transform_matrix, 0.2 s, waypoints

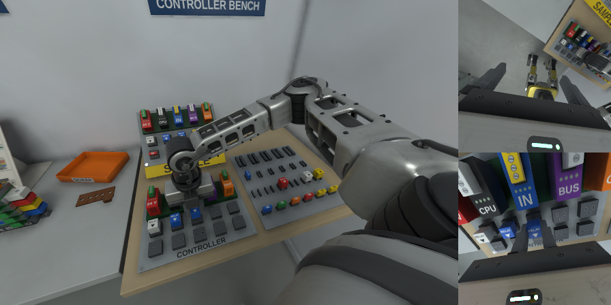R 380 -124 51, 0 0 -100, -31 -95 0, 25. L 364 174 472, 0 0 -100, 0 -100 0, 110. Base. Head -36 38. Camera 110 -50 472, 64 -46 -62, -58 -81 0
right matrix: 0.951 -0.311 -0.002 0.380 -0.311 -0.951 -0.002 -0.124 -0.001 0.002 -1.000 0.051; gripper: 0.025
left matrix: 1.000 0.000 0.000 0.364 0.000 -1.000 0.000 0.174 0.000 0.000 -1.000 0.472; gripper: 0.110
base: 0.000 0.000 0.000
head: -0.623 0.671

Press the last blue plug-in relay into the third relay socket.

right matrix: 0.950 -0.311 0.000 0.380 -0.311 -0.950 -0.002 -0.124 0.001 0.002 -1.000 0.050; gripper: 0.000
